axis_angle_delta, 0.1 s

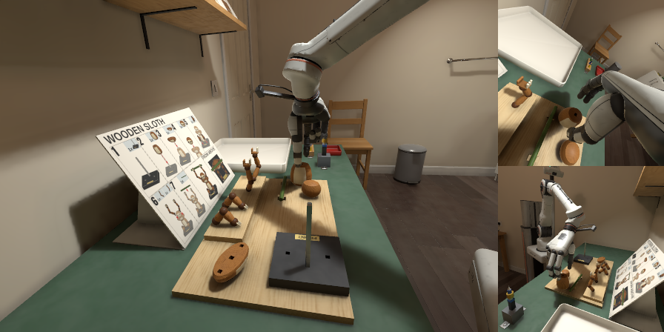R 607 -215 114, 0 1 -100, 28 -96 -1, 82, tips 22 16 177, 34 119 178, 9 118 178, -14 57 94, -30 56 85. Camera 315 462 360, 55 -75 -35, -82 -57 -6

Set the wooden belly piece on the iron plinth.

position: 0.1 0.0 -0.6; rotation: -0.30 0.12 -0.94 1.6; gripper: 8.4; thumb: 0.0 -0.2 0.0; index: 0.0 0.1 0.0; middle: 0.0 0.1 0.0; ring: 0.0 0.0 0.0; little: 0.1 0.0 0.0
